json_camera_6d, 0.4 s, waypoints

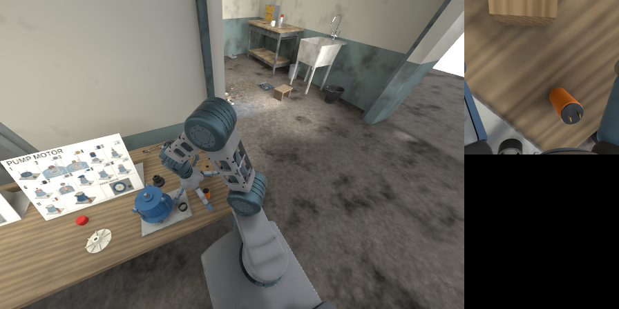R -158 167 779, 21 56 80, 49 64 -58, 160, tips 0 -126 136, 130 0 132, 0 126 136, -130 0 132. Base. Camera 734, 0 -67 -74
{"arm": {"position": [-0.158, 0.167, 0.779], "rotation": [0.844, -0.517, 0.143, 0.494, 0.644, -0.584], "gripper": 0.160, "thumb": [0.000, -0.126, 0.136], "index": [0.130, 0.000, 0.132], "middle": [0.000, 0.126, 0.136], "ring": [-0.130, 0.000, 0.132]}, "base": [0.000, 0.000, 0.000]}

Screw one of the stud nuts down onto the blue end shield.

{"arm": {"position": [-0.162, 0.178, 0.785], "rotation": [0.844, -0.517, 0.145, 0.494, 0.645, -0.583], "gripper": 0.160, "thumb": [0.000, -0.126, 0.136], "index": [0.130, 0.000, 0.132], "middle": [0.000, 0.126, 0.136], "ring": [-0.129, 0.000, 0.133]}, "base": [0.000, 0.000, 0.000]}
